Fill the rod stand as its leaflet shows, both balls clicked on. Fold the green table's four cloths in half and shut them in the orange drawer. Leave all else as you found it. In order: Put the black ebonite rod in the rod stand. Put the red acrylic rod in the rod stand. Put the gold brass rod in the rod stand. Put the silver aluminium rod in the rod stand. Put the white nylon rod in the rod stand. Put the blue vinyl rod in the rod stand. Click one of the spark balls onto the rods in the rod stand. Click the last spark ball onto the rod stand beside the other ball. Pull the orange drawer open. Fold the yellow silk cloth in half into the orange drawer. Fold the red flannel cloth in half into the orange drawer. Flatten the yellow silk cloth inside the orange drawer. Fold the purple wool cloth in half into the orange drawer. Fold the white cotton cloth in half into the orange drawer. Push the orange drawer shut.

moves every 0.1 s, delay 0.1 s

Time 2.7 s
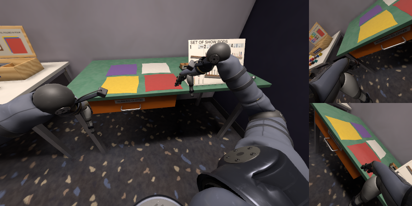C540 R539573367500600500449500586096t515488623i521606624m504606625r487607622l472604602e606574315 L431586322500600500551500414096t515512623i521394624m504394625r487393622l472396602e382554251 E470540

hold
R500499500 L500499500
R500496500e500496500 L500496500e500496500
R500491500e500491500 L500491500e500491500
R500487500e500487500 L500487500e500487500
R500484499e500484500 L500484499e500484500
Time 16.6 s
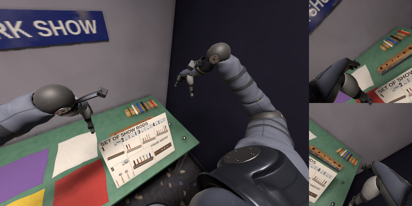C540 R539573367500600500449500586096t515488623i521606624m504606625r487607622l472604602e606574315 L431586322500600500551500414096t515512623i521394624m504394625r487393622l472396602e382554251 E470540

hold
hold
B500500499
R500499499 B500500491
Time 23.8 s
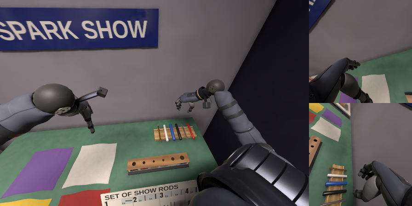C540 R545610365502599514407497538038t515520624i521571625m504574625r488574622l472576610e604602296 L431586322500600500551500414096t515512623i521394624m504394625r487393622l472396602e382554251 E470540

R505531497504485498500t500499500i500502500m500500501
R506531497503485499500
R505531498503485499500
R505530498503485498500
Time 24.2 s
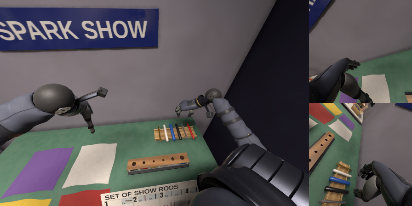C540 R548623364500598520401497516038t515521624i521573625m504574626r488574622l472576610e604606290 L431586322500600500551500414096t515512623i521394624m504394625r487393622l472396602e382554251 E470540

R505529498503486498500
R505526498503487498500
R503521499502489499500
R502515499501492499500
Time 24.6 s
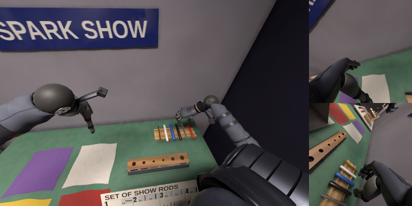C540 R549635364498597524400500496038t515520624i521573625m504574626r488574622l472576610e604608287 L431586322500600500551500414096t515512623i521394624m504394625r487393622l472396602e382554251 E470540

R501508499501496500500
hold
R500500500500500500500
R500499500
R500501500
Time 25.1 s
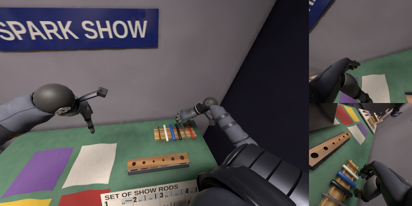C540 R550638363497597525400500490038t515520624i521573625m504574626r488574622l472576610e603608287 L431586322500600500551500414096t515512623i521394624m504394625r487393622l472396602e382554251 E470540

R500507502
R500516503
R499524505
R499530506
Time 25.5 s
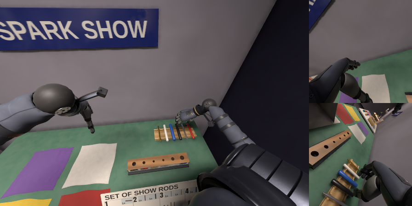C540 R550643364497597524400500490038t515520624i521573625m504574626r488574622l472576610e603609287 L431586322500600500551500414096t515512623i521394624m504394625r487393622l472396602e382554251 E470540

R500532507500499500500
R500532506
R499531506
R499532505
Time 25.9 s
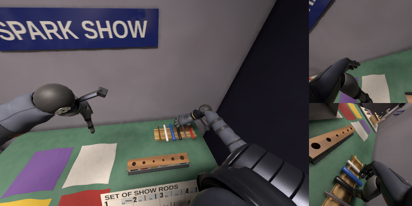C540 R549657367497597524401500489038t515520624i521573625m504574626r488574622l472576610e599612287 L431586322500600500551500414096t515512623i521394624m504394625r487393622l472396602e382554251 E470540

R499532505
R500532503
R500530501
R500528500
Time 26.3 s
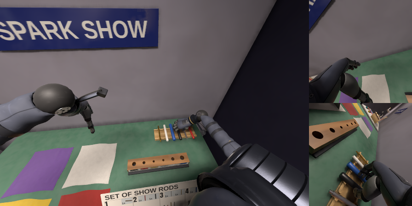C540 R549671369497597524401500489038t515520624i521573625m504574626r488574622l472576610e595616288 L431586322500600500551500414096t515512623i521394624m504394625r487393622l472396602e382554251 E470540

R500522500
R500515500
R500509499
Rm500501500
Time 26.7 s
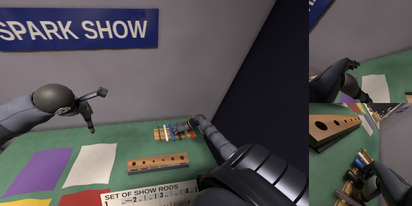C540 R549679369497597524401500489037t515520624i521573625m504572625r488574622l472576610e591618289 L431586322500600500551500414096t515512623i521394624m504394625r487393622l472396602e382554251 E470540

Rm500503500
hold
Rt500503500i500497500m500497500r500495500l500498500
Rt500504500i500496500l500497500
Rm500496500r500495500l500497500
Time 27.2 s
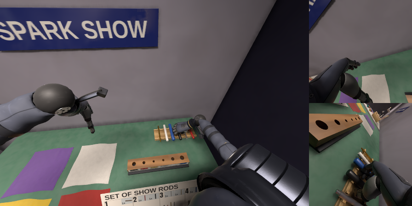C540 R549679369497597524401499489034t515522624i521572625m504569625r488572622l472575610e591618288 L431586322500600500551500414096t515512623i521394624m504394625r487393622l472396602e382554251 E470540

Rt500504500i500496500m500496500r500495500l500496500
Rm500496500r500495500l500496500
Rt500503500i500496500m500496500r500495500l500495500
Rt500503500i500497500m500496500r500495500l500495500
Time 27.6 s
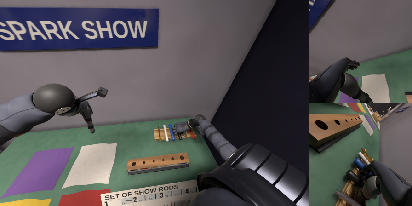C540 R549679369497597524401500489025t515526624i521567625m504564625r488565622l472570610e591619288 L431586322500600500551500414096t515512623i521394624m504394625r487393622l472396602e382554251 E470540

Rt500503500i500497500m500496500r500495500l500494500
Rt500504500i500496500m500501500r500494500l500494500
Rt500499500m500501500r500494500l500494500
Ri500496500r500500499l500494500
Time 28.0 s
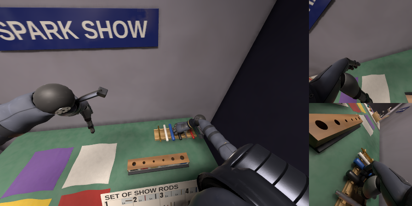C540 R549679369497597524401500489020t515528624i521563625m504563625r487560622l472562610e591618288 L431586322500600500551500414096t515512623i521394624m504394625r487393622l472396602e382554251 E470540

Ri500496500r500500499l500494499
Ri500496500l501493499
Rt500507499i500498500m500499500l501502500
Rt501519495i500493497m500496498r500497499
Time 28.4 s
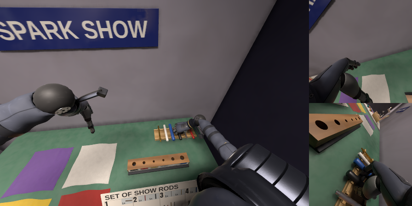C540 R549679369497597524401500489020t515527624i521560626m504563625r487561622l472554609e591618288 L431586322500600500551500414096t515512623i521394624m504394625r487393622l472396602e382554251 E470540

Rt503528490i499487494m500493497r501496498l500504500
Rt503529489i499485494m500492497r501495498
Rt503528489i499484494m501491497l500499500
hold
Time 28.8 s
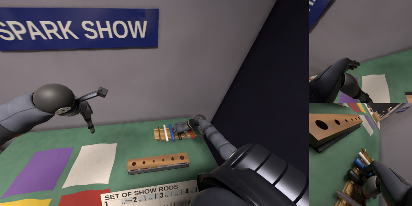C540 R549679369497597524401500489015t516531624i521560625m504562625r488561622l473559609e591618288 L431586322500600500551500414096t515512623i521394624m504394625r487393622l472396602e382554251 E470540

Ri499483493
hold
R501499500
R501492500
R500484499e503499498
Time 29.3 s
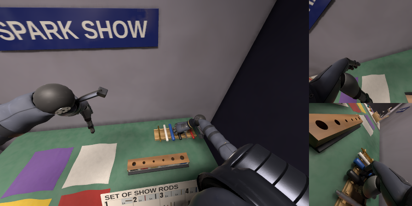C540 R549679369497597524401500489015t516531624i521560625m505562625r488561622l473558609e591618288 L431586322500600500551500414096t515512623i521394624m504394625r487393622l472396602e382554251 E470540

R500476499
R500471498
R500468499
R499469498
